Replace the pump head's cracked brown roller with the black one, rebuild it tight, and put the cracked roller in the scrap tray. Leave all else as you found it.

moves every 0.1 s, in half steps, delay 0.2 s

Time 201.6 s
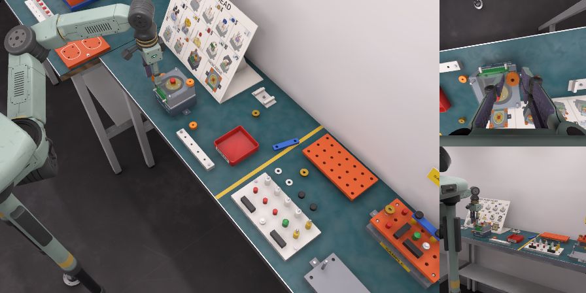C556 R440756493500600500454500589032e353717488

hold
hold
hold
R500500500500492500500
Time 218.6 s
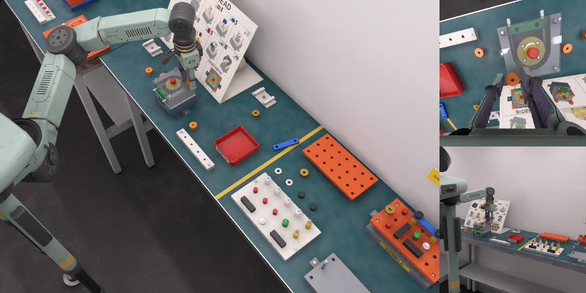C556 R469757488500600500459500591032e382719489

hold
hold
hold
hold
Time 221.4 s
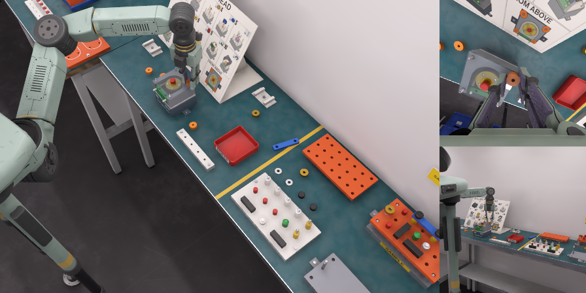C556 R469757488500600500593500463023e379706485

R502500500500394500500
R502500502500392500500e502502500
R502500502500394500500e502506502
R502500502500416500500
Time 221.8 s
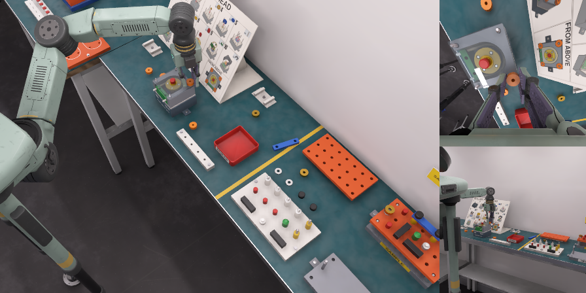C556 R469757487500600500590500543023e379705484

R502500502500460500500
hold
hold
R502500502500500500510
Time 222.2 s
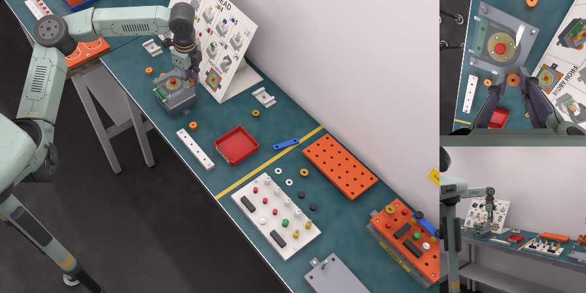C556 R469757487500600500553500585023e379705484

R500500502500500500509
hold
hold
R500498500500508500500
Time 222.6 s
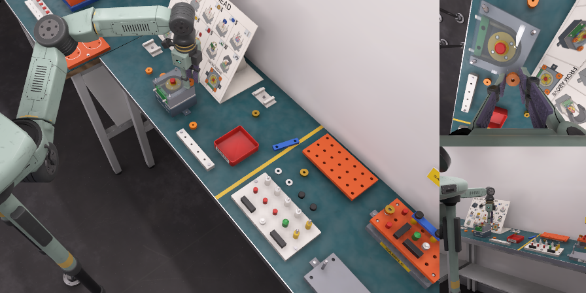C556 R469757488500600500552500585028e379705484

R500500500500546500500
R502500500500586500500
R502500500500604500500
R500502500500608500500
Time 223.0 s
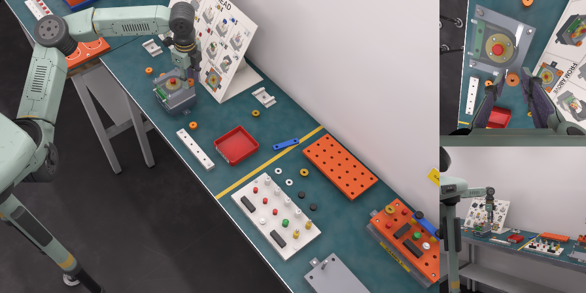C556 R469757488500600500565500576032e379706485

R500502500500606500500
R500500500500606500500
R500500500500606500500
R500500500500608500500e505526507
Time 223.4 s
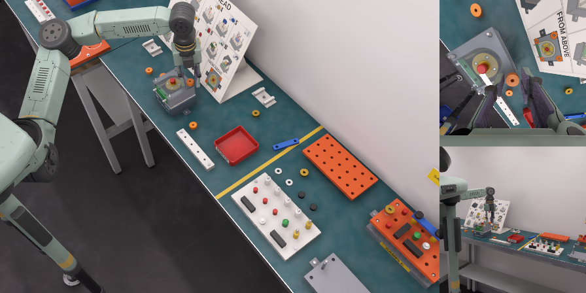C556 R469757488500600500600500506032e380711486

R500500498500606500500
R500502500502608500500e500504502
R500500500500608500500e498492498
R498500500500604500500
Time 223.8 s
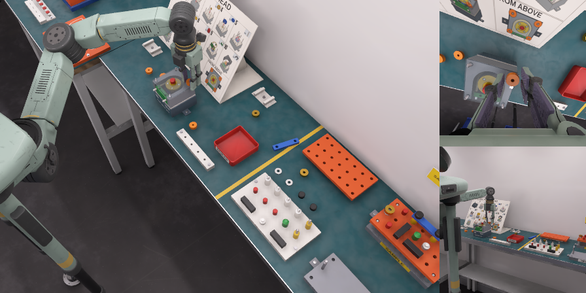C556 R469757488500600499573500432032e381716488

R500500500500606500500
R500500500500606500500e498494498
R500500500500608500500
R500498500500606500500
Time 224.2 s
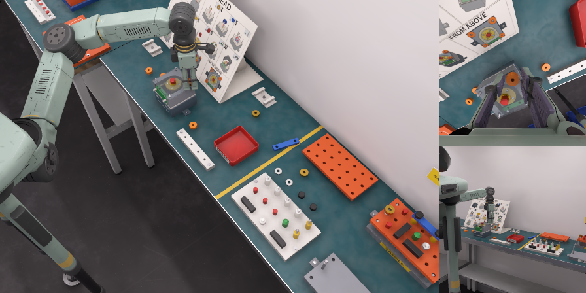C556 R469757488500600500501500400032e381716488

R502500500500606500500e500502500
R500502502500606500500e495486497
R498500500500604500500
R500500500500606500500
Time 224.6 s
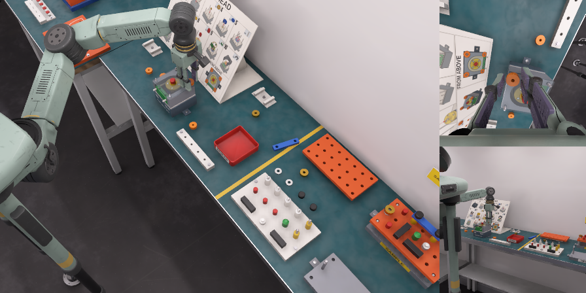C556 R469757488500600500427500432032e381716488

R502500500500606500500e500500500
R500500500500604500500e497488496
R498498500500608500500
R500500500500606500500
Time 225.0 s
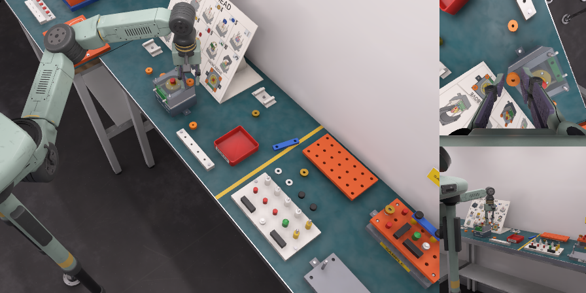C556 R469757488500600500400500506032e381716488

R502500500500606500500e500492498
R500500500500600500500
R498500500500560500500e498498500
R500502500500522500500
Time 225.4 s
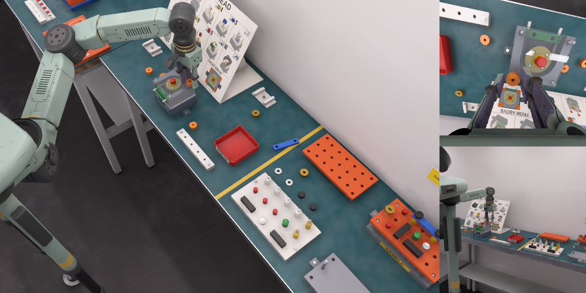C556 R469757488500600500436500577032e381715488

hold
hold
R500500500500498500482
hold
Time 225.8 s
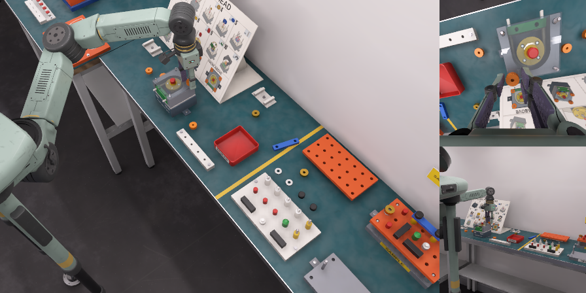C556 R469757488500600500460500591032e381715488

hold
hold
hold
hold
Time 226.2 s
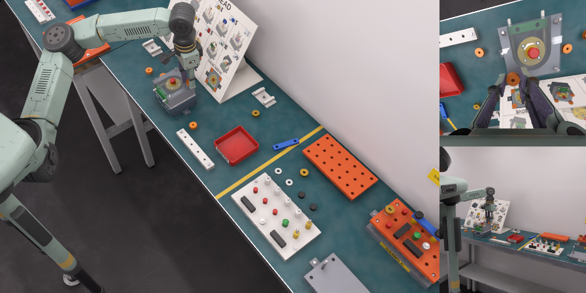C556 R469757487500600500459500591024e381715488

hold
hold
R500498502500494500500
R500498502500456500500
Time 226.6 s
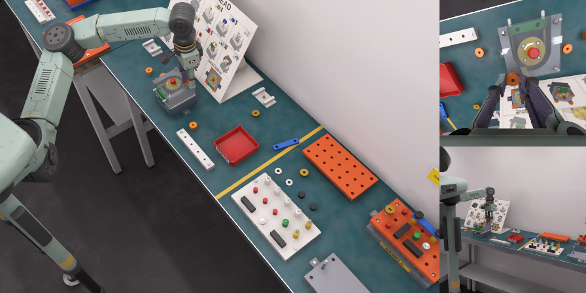C556 R469757487500600500459500591023e381715488

R500498502500414500500
R500498502500394500500
R500498502500394500500
R500498500500392500500
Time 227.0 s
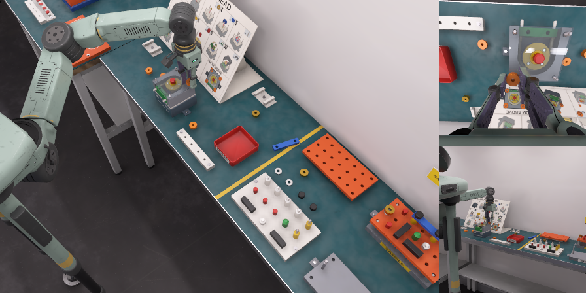C556 R469757488500600500431500573023e381714487

R500498500500392500500
R500498500500394500500e496468488
R500498500500394500500
R500498500500394500500e500494498
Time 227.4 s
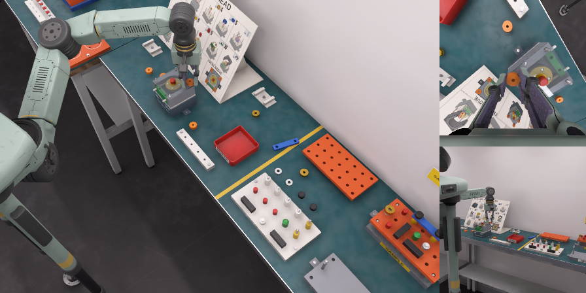C556 R469757488500600500400500500023e380709486

R500498500500394500500
R500498500500394500500e500496498
R500498500500394500500e500508502
R500498500500392500500
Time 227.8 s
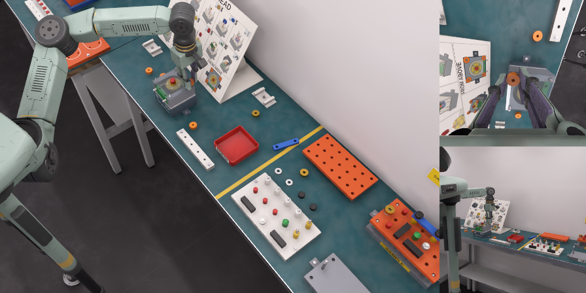C556 R469757488500600500432500427023e379705485

R500498500500394500500e500500500
R500498500500394500500e500504502
R500498500500394500500
R502498500500392500500e498502500
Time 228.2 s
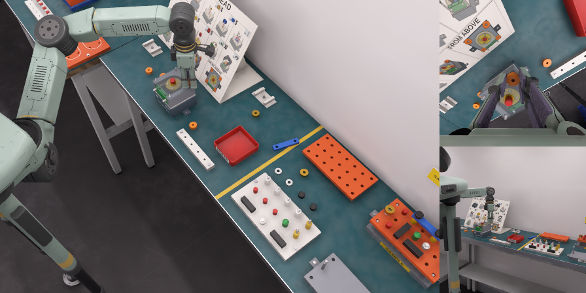C556 R469757488500600500507500400023e379706485

R502498500500392500500
R502498500500396500500e500496498
R502498500500392500500e501510504
R502498500500392500500
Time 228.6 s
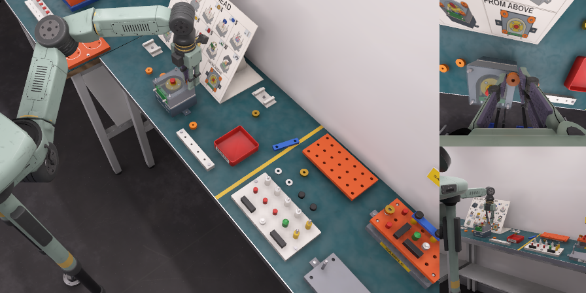C556 R469757488500600500577500436023e379705484

R502498500500396500500e500498498
R502498500500392500500e500502500
R502498500500394500500
R502498502500392500500e500504502
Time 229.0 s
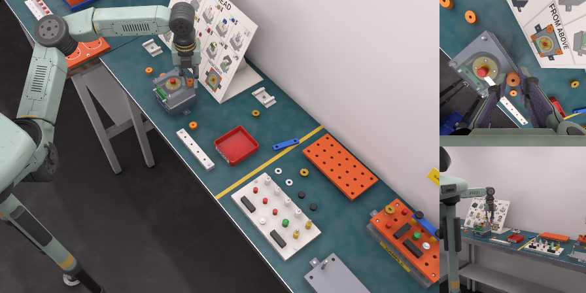C556 R469757488500600500599500513023e379706485

R502498502500402500500
R502498502500438500500
hold
hold
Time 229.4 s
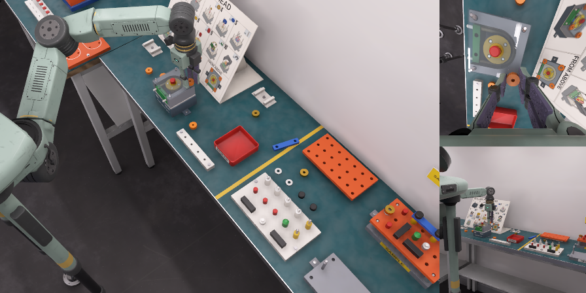C556 R469757487500600500561500580023e379705485

R500498502500500500500
hold
R500498502500500500510
R502498502500502500509
hold
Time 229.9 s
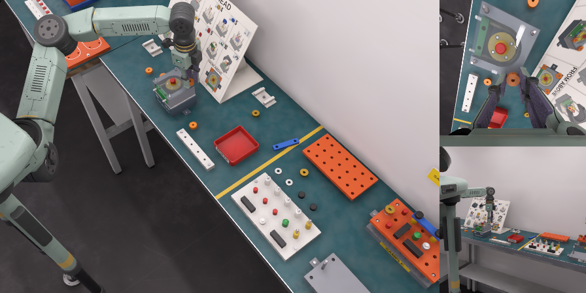C556 R469757487500600500552500585023e379705484

hold
R498500498500508500500
R498502500500544500500
R500502500500586500500e502528510
